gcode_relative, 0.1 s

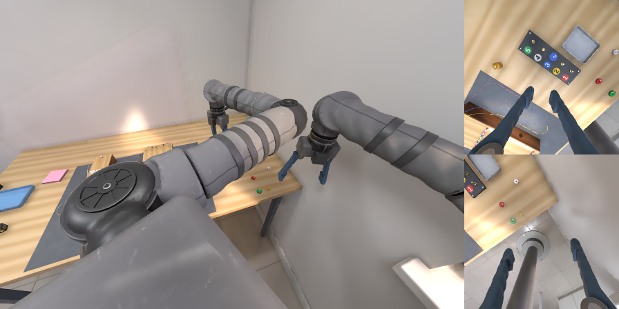R 473 135 1002, 0 0 -100, 66 -75 0, 124. L 443 545 933, 0 0 -100, 3 -100 0, 35. Camera 76 60 1430, 49 52 -70, 73 -68 0

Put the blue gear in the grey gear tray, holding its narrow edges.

T2 G91 G1 X16.1 Y-4.1 Z-14.0 A0.1 B-0.4 C-4.1 S35.1
